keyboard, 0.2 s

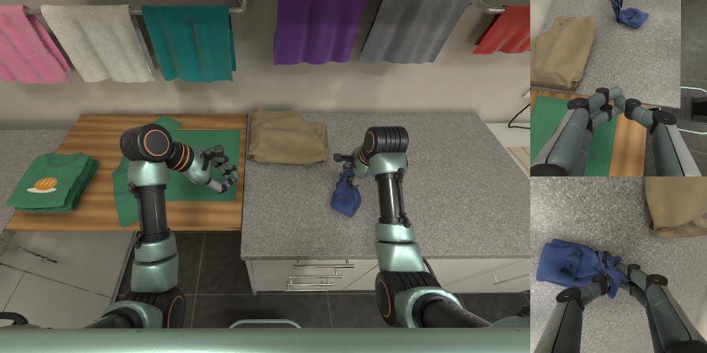R 267 607 445, 0 95 33, 6 -32 94, 0, tips 0 -12 144, 12 2 147, -12 4 146. L -89 510 359, 56 80 23, 11 20 -97, 0, tips 0 3 140, 12 -3 146, -12 3 142. Base. Head 0 54. Camera 833, 0 81 58, 100 0 0

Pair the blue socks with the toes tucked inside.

R> a1 r1 s14 i4 e2
